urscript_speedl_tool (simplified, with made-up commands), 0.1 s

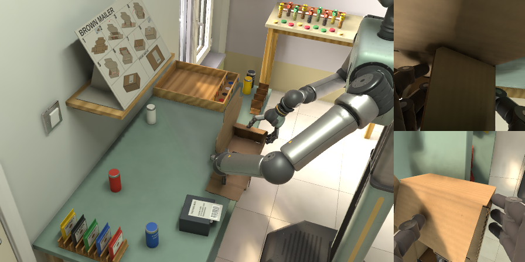R 334 1140 1402, -46 88 10, 86 47 -20, 92, tips 0 -58 144, 23 52 146, 0 52 146, -23 50 147. L 182 1190 1281, 17 57 80, -98 3 19, 48, tips 0 40 144, 23 -49 145, 0 -26 146, -23 -26 146. Base. Camera 2023, 3 63 77, 100 -4 0

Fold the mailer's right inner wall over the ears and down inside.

right: speedl(in_tool([0.016, 0.012, 0.074, -0.63, 0.03, -0.06]), a=5)
right: rq_move(79)
right: set_thumb([0.000, 0.018, 0.007])
right: set_index([0.000, 0.000, 0.000])
right: set_middle([0.000, 0.000, 0.000])
right: set_ring([0.000, 0.000, 0.000])
left: speedl(in_tool([0.000, 0.000, 0.000, 0.00, 0.00, 0.00]), a=5)
left: rq_move(188)
left: set_thumb([0.000, 0.000, 0.000])
left: set_index([0.000, 0.000, 0.000])
left: set_middle([0.000, 0.000, 0.000])
left: set_ring([0.000, 0.000, 0.000])
set_base([0.000, 0.000, 0.00])
